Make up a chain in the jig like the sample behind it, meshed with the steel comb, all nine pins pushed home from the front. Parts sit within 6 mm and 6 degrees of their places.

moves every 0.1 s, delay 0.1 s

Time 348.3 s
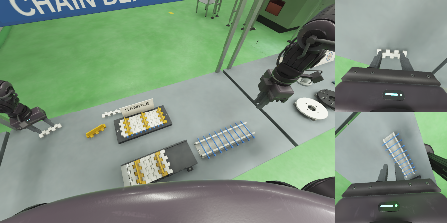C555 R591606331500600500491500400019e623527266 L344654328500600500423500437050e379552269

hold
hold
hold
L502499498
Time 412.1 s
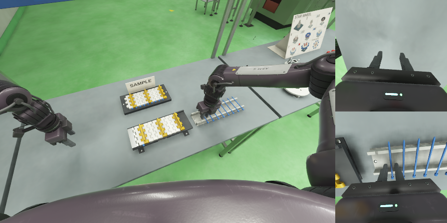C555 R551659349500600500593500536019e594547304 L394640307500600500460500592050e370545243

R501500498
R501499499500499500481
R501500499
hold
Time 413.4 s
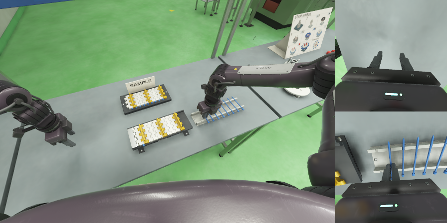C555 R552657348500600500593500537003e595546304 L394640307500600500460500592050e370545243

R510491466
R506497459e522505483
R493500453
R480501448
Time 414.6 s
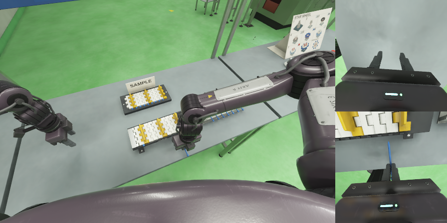C555 R517654302500600500593500537003e585551309 L394640308500600500460500592050e370545243

R449499479e444508511
R450499481e447510506
R455500484e453508502
R462500488
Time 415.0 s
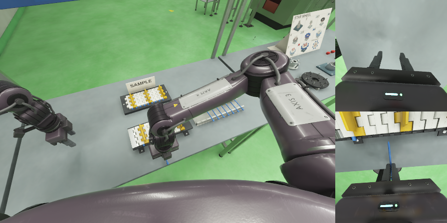C555 R494654293500600499593500537003e560554315 L394640308500600500460500592050e370545243

R476499492
R489499496
R497500498
hold
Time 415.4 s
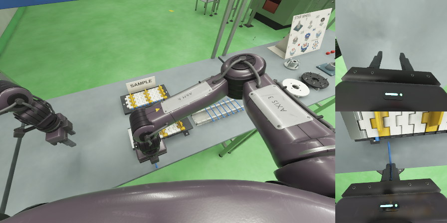C555 R485654291500600499593500537003e548556314 L395640308500600500460500592050e371545243

R501499500
hold
hold
hold
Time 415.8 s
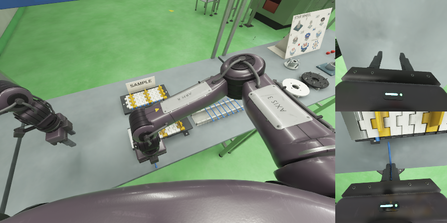C555 R484654291500600499593500537003e548556314 L395640308500600500460500592050e370545243

hold
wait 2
R500500501
R500500504500499500500
R499500505
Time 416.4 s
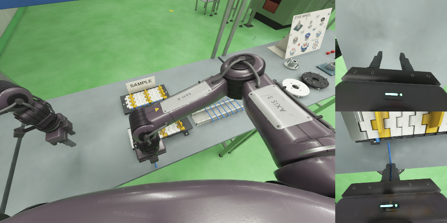C555 R484654291500600500593500537003e547556314 L395640308500600500460500592050e370545243

R499499506
R499499505
R499499504
hold
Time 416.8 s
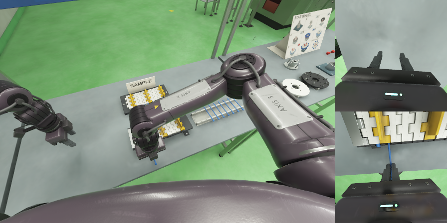C555 R483654294500600499593500538003e548556314 L395640308500600500460500592050e370545243

hold
hold
R499500503
R498500505
R498499506
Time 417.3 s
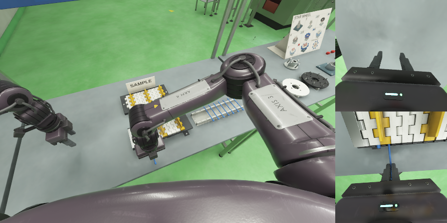C555 R483654295500600499592500538003e547556315 L394640308500600500460500592050e370545244

R498499507501500501511
hold
hold
R500499502
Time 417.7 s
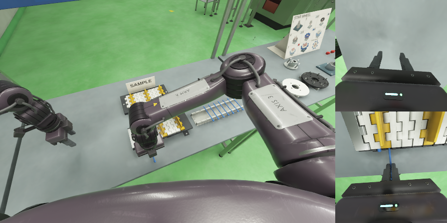C555 R482654297500600499592500538005e547556315 L394640308500600500460500592050e370545244

R501500499
R502500495
R504500490
R508499482
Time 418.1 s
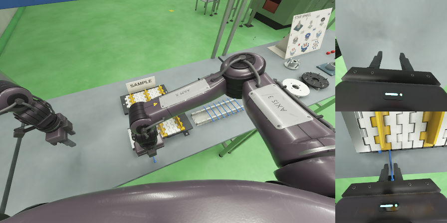C555 R482654296500600500593500538014e547556314 L395640308500600500460500592050e370545243

R512500474
R513500470
R513500471
R509500479
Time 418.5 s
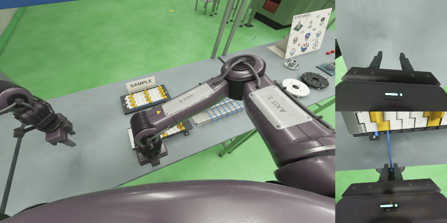C555 R486654287500600500593500538014e548557314 L395640308500600500460500592050e370545243

R505500488
hold
hold
R501500499500500500486
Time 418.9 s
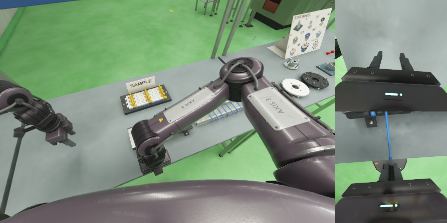C555 R488654281500600500593500538014e548558314 L395640308500600500460500592050e370545244

hold
hold
R501499499
hold
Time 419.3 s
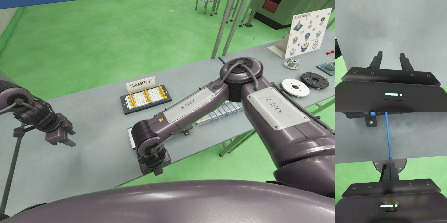C555 R488654281500600500593500538000e548558314 L395640308500600500460500592050e370545243

hold
R501499500
R500499502
R499500505
R496500511
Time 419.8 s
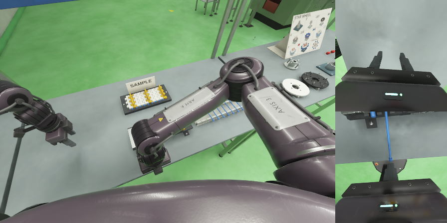C555 R488654282500600500593500538000e548558314 L395640308500600500460500592050e370545244

R494500517
R493499520
R491499524
R490499526
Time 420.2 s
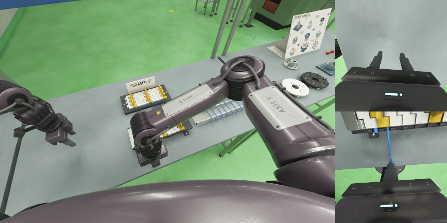C555 R485654289500600499592500538000e548558315 L394640308500600500460500592050e370545244

R490499526
R491499526
R491499525e494493500
R491499525
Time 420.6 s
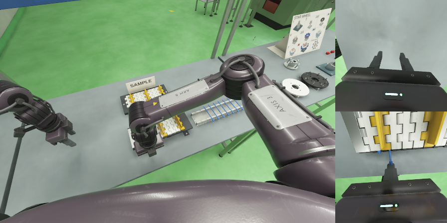C555 R481655299500600499592500538000e547556315 L394640308500600500460500592050e370545244

R492499524
R494499517
R497499511
R498499509
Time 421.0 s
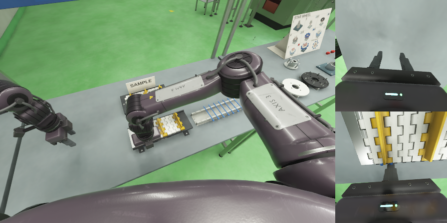C555 R478654305500600498592500539000e545555315 L394640308500600500460500592050e370545244

hold
hold
R500500503
R503499498502501501519
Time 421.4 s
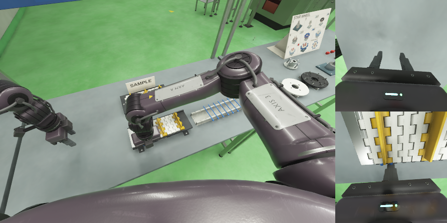C555 R478654306501600498592500538000e544555315 L394640309500600500460500592050e370545245

R506497496
R511494496501500500500
R521487504
R530481514
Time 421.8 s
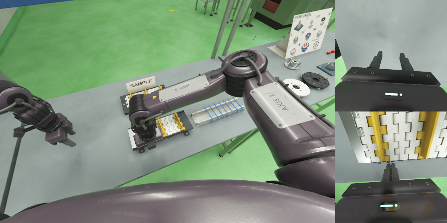C555 R482653304500600499592500538009e548554314 L395640308500600500460500592050e371545243

R539479522
R546479527
R548481528
R548484528
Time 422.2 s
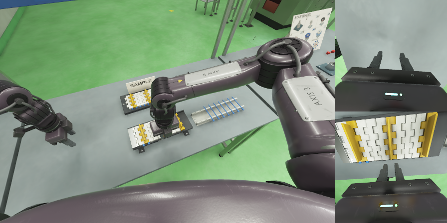C555 R499643315500600500593500538019e565547315 L395640308500600500460500592050e370545243

R548490527e539488489
R548497528500501500500e534491488
R547504528
R548509528
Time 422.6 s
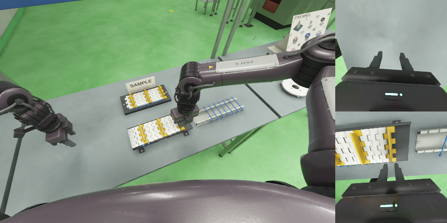C555 R520641328500600500593501537019e584542310 L394641308500600500460500592050e370545243

R549512528
R548513528
R548514527
R547514527
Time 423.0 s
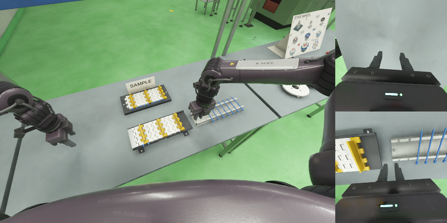C555 R541647341500600499593501537019e595544304 L394641308500600500460500592050e370545243

R542513524
R534511520501501500500
R522507512
R510504505
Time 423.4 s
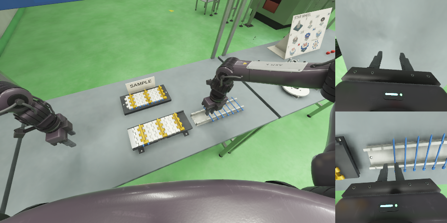C555 R558652351500600500593500536019e599546301 L394641307500600500460500592050e370545243

R504501501
hold
hold
hold
hold
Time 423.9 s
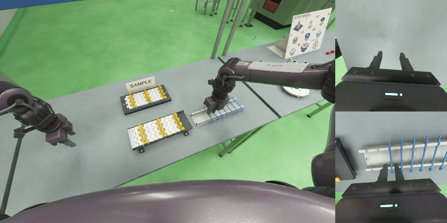C555 R560653352500600500593500536019e600547301 L394641308500600500460500592050e370545243

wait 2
R500502500
R500506501500499499500
R501512500e492505506
R500516499500500500500e492506506
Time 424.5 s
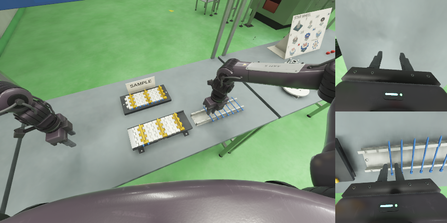C555 R560655353501600500593499537019e599547301 L394641308500600500460500592050e370545243

R500514499
R501508499
R501503498
hold
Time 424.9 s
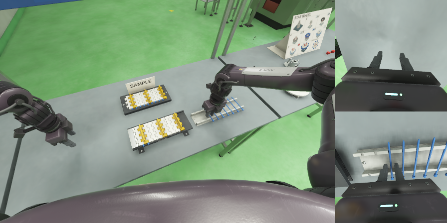C555 R560660352500600500593500537019e597549303 L394641307500600500460500592050e370545243

hold
R500499499500500500481
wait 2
R501500499
hold
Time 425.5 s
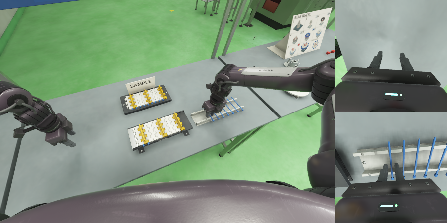C555 R560660352500600500593500537015e597549303 L394641307500600500460500592050e370545243

hold
hold
hold
R501495499
R502490496
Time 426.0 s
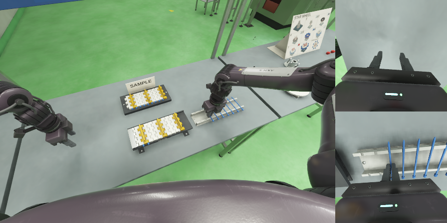C555 R560660352500600500593500537003e597550303 L394641308500600500460500592050e370545243

R504486488
R505485477
R499490465
R490496455
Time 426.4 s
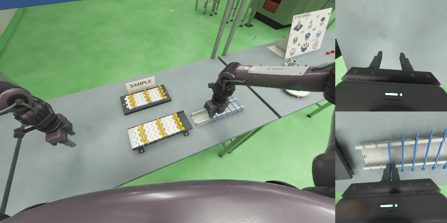C555 R561655347501600500593499537003e602547299 L394641307500600500460500592050e370545243

R479499449
R471500447e502501498
R466500448e494501505
R462500452e486504513
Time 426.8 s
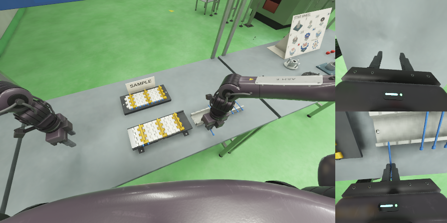C555 R552654326501600500593499537003e607547295 L394641308500600500460500592050e369545243

R459500461e476506520
R455499472e466506525
R453500477e461509526
R452500479e455510524
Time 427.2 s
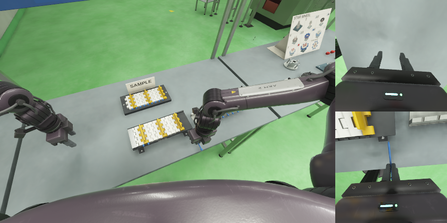C555 R534654309501600500593499537003e597549303 L394641308500600500460500592050e370545244

R451499479e451508522
R452499480500499501500
R452500481
R453500482500500500500
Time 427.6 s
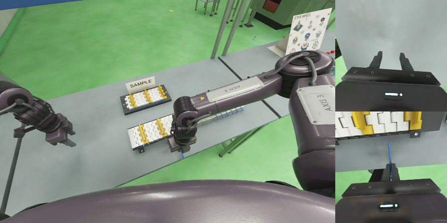C555 R512654300500600500593500537003e577553312 L394641308500600500460500592050e370545243

R458499485
R465499488
R478499493
R490499497
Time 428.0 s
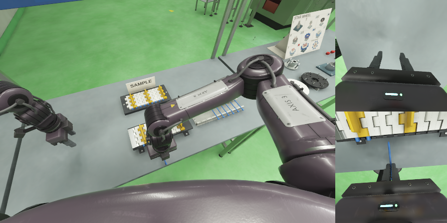C555 R493654293501600500593499537003e557557315 L395641308500600500460500592050e370545243

R497500498
hold
hold
hold
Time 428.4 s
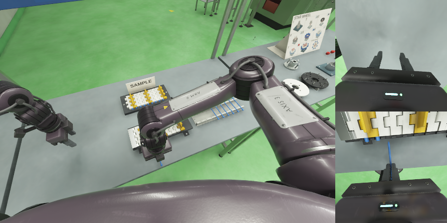C555 R490654293501600500593500537003e554558315 L395641308500600500460500592050e370545244

hold
hold
hold
R501499502
R500499505
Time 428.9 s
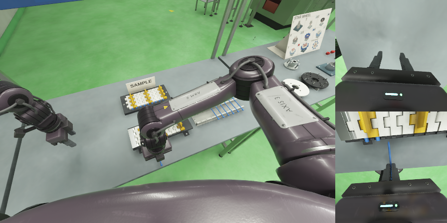C555 R490654293501600500593500537003e554558315 L395641308500600500460500592050e370545243

R499499506
R499499505
R499500504
R499500504
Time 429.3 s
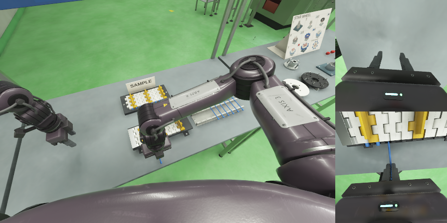C555 R489654295501600500593500537003e554557315 L394641308500600500460500592050e370545243

hold
hold
hold
R499499503
R498499506
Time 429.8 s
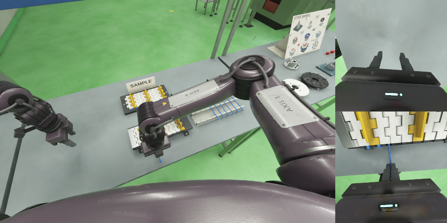C555 R489654297501600499593500538003e554557315 L394641308500600500460500592050e370545244

R498499507
R498500507501500501511
R499500506
hold
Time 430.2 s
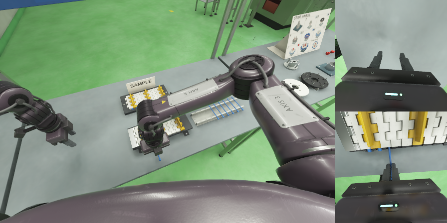C555 R488654299500600499593500538003e553557315 L394641308500600500460500592050e370545244

R500499502
hold
hold
hold
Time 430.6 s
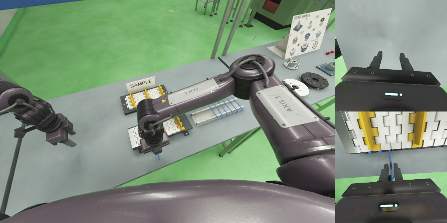C555 R487654300500600500593500538014e553557315 L394641308500600500460500592050e370545244

R503499495
R505500491
R508500482
R511500474e501501500
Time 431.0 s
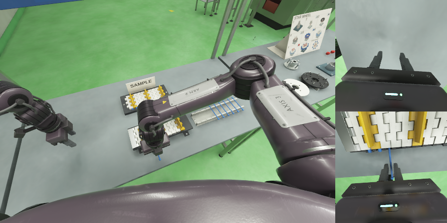C555 R488654298500600500593500538014e554557315 L395641308500600500460500592050e370545243

R513500469e500501500
R512500471e497498500
R509500479e496493501
R505500489e496492501
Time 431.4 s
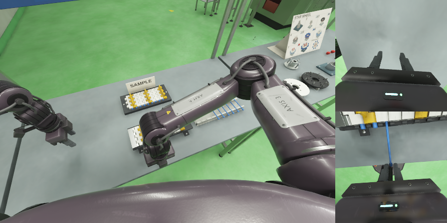C555 R493654286500600500593500538014e554557315 L394640308500600500460500592050e370545243

R502500495e498495501
hold
R501499499
R501499499500500500486
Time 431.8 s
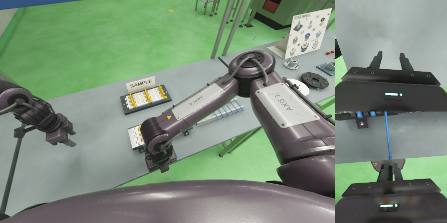C555 R494654283500600500593500538014e553555315 L394641308500600500460500592050e370545243

hold
hold
hold
hold
hold
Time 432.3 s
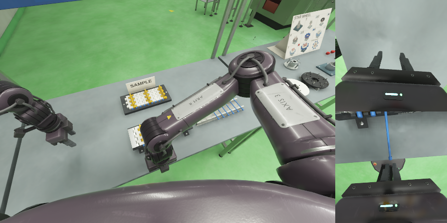C555 R494654283500600500593500538001e553555315 L394641308500600500460500592050e370545244

hold
R500500502
R499500505
R496499511
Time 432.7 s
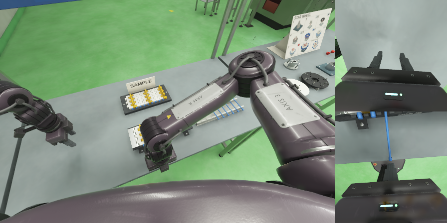C555 R494655284500600500593500538000e553555315 L394640308500600500460500592050e370545244

R494499517
R493499520
R491499525
R490500526
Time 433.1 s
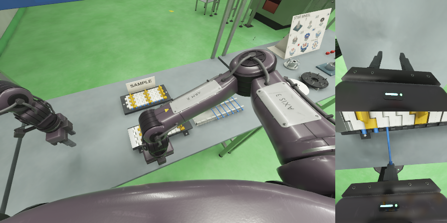C555 R491654291500600499593500538000e553554316 L394640308500600500460500592050e370545244

R490500526
R491499526
R491499526
R491499525
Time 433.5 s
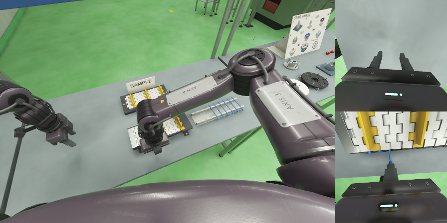C555 R487655301500600499593500538000e551553315 L394641308500600500460500592050e370545244

R492499523
R495499518
R497499512
hold
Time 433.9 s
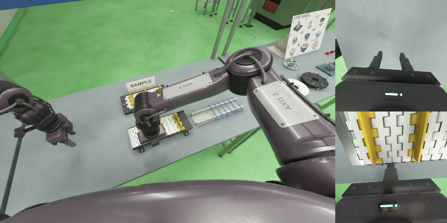C555 R484655307501600498592500538000e549553315 L394640308500600500460500592050e370545244

hold
hold
R500499503
R503499498503501501519
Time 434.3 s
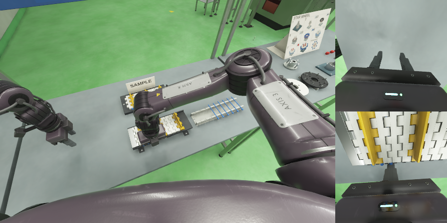C555 R484655308501600498592500538000e549553316 L394640309500600500460500592050e370545245

R507495496
R511489497
R522478505
R533470515e534475500
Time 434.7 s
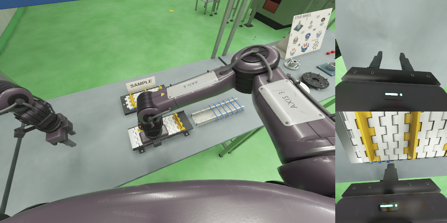C555 R488651306500600500593500537000e553551315 L395641308500600500460500592050e371545243

R541472523 Le500501502
R547480527
R549489528
R549496529
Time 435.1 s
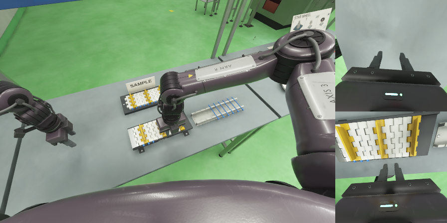C555 R506640318500600500593500537019e571542313 L394640308500600500460500592050e370546243

R549503528e536495487
R549506529e531497487
R549508528500501500500e528501487
R549510528e524504488
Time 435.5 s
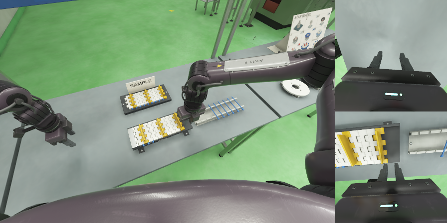C555 R527642331500600500593500537019e588540307 L394640308500600500460500592050e370546243

R549512529e518505490
R550512529e515504491
R549511528e511504493
R547510527e508504495
